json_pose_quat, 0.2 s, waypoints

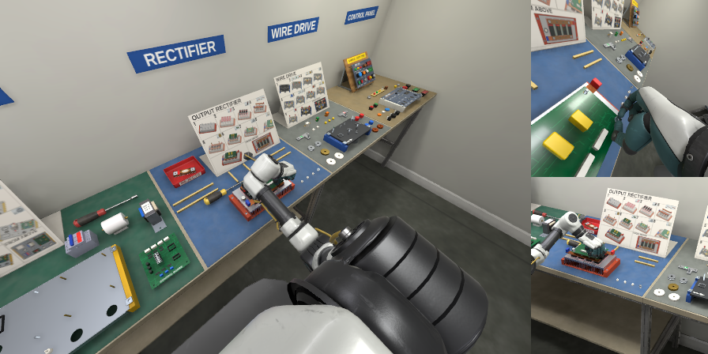R 417 -450 83, 1 -9 -100, 18 -98 9, 1, tips 17 34 107, 18 56 108, 6 44 64, -10 43 57, -22 42 52. Base. Head -40 48. Camera 51 -55 699, 51 -43 -74, -64 -77 0
{"arm": {"position": [0.417, -0.450, 0.083], "rotation": [0.046, 0.995, 0.089, 0.003], "gripper": 0.001, "thumb": [0.017, 0.034, 0.107], "index": [0.018, 0.056, 0.108], "middle": [0.006, 0.044, 0.064], "ring": [-0.010, 0.043, 0.057], "little": [-0.022, 0.042, 0.052]}, "base": [0.000, 0.000, 0.000], "head": [-0.696, 0.835]}

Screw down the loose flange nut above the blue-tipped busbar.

{"arm": {"position": [0.417, -0.449, 0.082], "rotation": [0.046, 0.995, 0.089, 0.002], "gripper": 0.000, "thumb": [0.017, 0.035, 0.106], "ring": [-0.011, 0.043, 0.057]}}
